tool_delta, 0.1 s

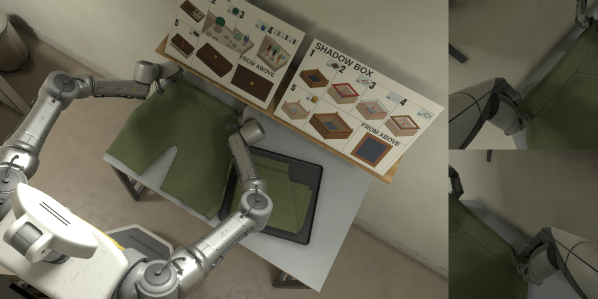R 188 1489 676, -17 97 16, 27 -11 96, 0, tips 18 47 131, 25 63 135, 6 62 134, -11 60 131. L -97 1493 849, 6 99 9, -76 10 -64, 0, tips 18 -46 132, 23 -61 135, 7 -62 134, -12 -59 132. Base. Camera 2322, 7 94 34, 100 -8 0

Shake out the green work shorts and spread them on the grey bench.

R500500500500500500540t495473503i500518500m500516501r500521500 L500500500500500500539t496526502i502482500m500483501r500478501
